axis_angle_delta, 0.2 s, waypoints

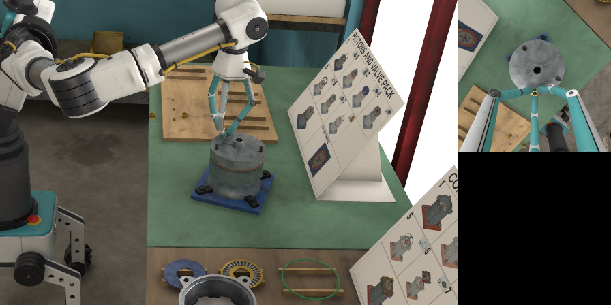R 587 -428 129, 0 0 -100, -99 -12 0, 8, tips 0 -10 199, 9 5 199, -9 5 199. Base. Camera 353 -1747 908, 16 83 -53, 99 -13 9

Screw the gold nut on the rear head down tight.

position: -0.1 0.0 0.0; rotation: 0.00 0.00 -1.00 41.0; gripper: 0.0; thumb: 0.0 1.0 -0.4; index: -1.3 -0.7 -0.6; middle: 1.1 -0.8 -0.5
base: 0.0 0.0 0.0
